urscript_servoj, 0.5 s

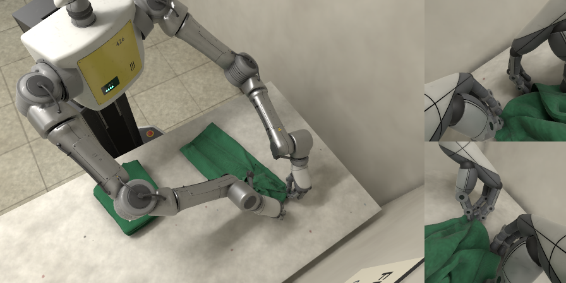R joints 66 22 -86 66 47 -35 64, 764 36 20, -6 18 -98, 94 33 0, 51, tips 13 17 134, 25 84 135, 6 84 135, -11 85 131. L joints 53 26 -48 60 61 -49 4, 802 136 28, -7 -12 -99, -86 51 0, 0, tips 18 -48 132, 26 -61 135, 6 -59 135, -11 -54 131. Torso joints 775. Base. Camera 748 -370 1165, -25 39 -89, 81 58 3
servoj([1.1559, 0.3787, -1.5081, 1.1513, 0.8171, -0.6087, 1.1144]) # right
rq_move(130) # right
set_thumb([0.013, 0.017, 0.134]) # right
set_index([0.025, 0.084, 0.135]) # right
set_middle([0.006, 0.084, 0.135]) # right
set_ring([-0.011, 0.085, 0.131]) # right
servoj([0.9198, 0.4619, -0.8328, 1.0492, 1.0600, -0.8508, 0.0708]) # left
rq_move(255) # left
set_thumb([0.018, -0.048, 0.132]) # left
set_index([0.026, -0.061, 0.135]) # left
set_middle([0.006, -0.059, 0.135]) # left
set_ring([-0.011, -0.054, 0.131]) # left
set_torso([0.775])
set_base([0.000, 0.000, 0.0000])

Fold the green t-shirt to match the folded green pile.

servoj([1.1551, 0.3737, -1.5094, 1.1404, 0.8206, -0.6034, 1.1094]) # right
rq_move(156) # right
set_thumb([0.014, 0.023, 0.133]) # right
set_index([0.025, 0.081, 0.135]) # right
set_middle([0.006, 0.082, 0.135]) # right
set_ring([-0.011, 0.080, 0.131]) # right
servoj([0.9207, 0.4609, -0.8327, 1.0463, 1.0618, -0.8503, 0.0684]) # left
set_thumb([0.022, -0.080, 0.114]) # left
set_index([0.021, -0.038, 0.124]) # left
set_middle([0.006, -0.047, 0.128]) # left
set_base([0.000, 0.000, -0.0001])
